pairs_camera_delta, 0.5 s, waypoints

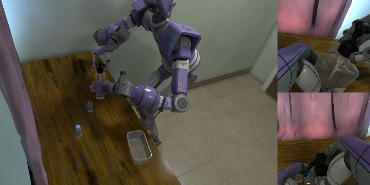R -205 -125 1232, -9 98 17, -98 -6 -17, 27, tips 15 26 124, 22 69 126, 4 67 124, -12 64 122. L -216 -49 1281, -26 -14 95, 96 -7 25, 45, tips 15 -14 124, 21 -73 126, 4 -75 125, -12 -75 121. Camera 958, 12 -73 -67

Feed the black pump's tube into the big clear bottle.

R: position x=+0 y=+0 z=+0 rotation rx=+0.0 ry=-0.1 rz=+0.1 grip=+27 thumb thumb_x=+0 thumb_y=-16 thumb_z=+0 index index_x=+0 index_y=+14 index_z=+0 middle middle_x=+0 middle_y=+16 middle_z=+1 ring ring_x=+0 ring_y=+16 ring_z=+0 | L: position x=+0 y=+0 z=+0 grip=-15 thumb thumb_x=+1 thumb_y=-26 thumb_z=-5 index index_x=+0 index_y=+15 index_z=-4 middle middle_x=+1 middle_y=+9 middle_z=-3 ring ring_x=+0 ring_y=+3 ring_z=+0
